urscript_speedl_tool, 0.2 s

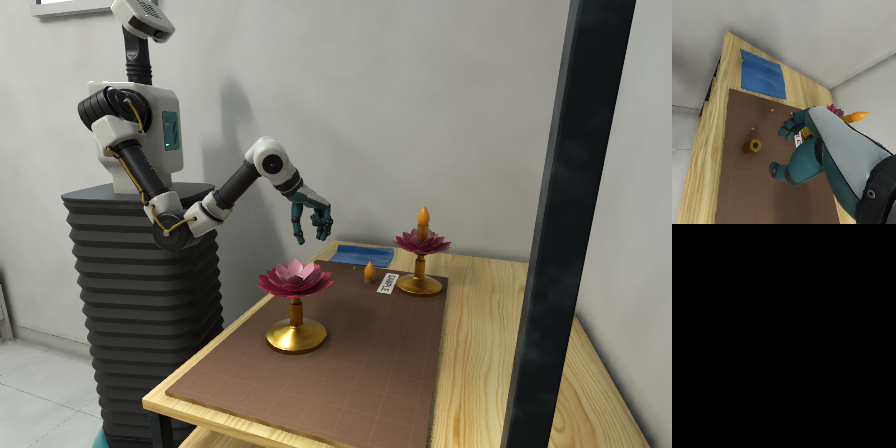R -57 270 885, 7 99 -9, 76 0 65, 44, tips 15 18 124, 24 76 125, 6 76 125, -10 40 66, -21 39 59. Base. Camera 407, 0 26 97, 100 -1 0

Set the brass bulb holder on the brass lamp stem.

speedl(in_tool([0.053, 0.033, 0.100, -0.01, 0.33, 0.00]), a=5)
rq_move(139)
set_thumb([0.000, 0.000, 0.000])
set_index([0.000, 0.000, 0.000])
set_middle([0.000, 0.000, 0.000])
set_ring([0.000, 0.000, 0.000])
set_little([0.000, 0.000, 0.000])
set_base([0.000, 0.000, 0.00])
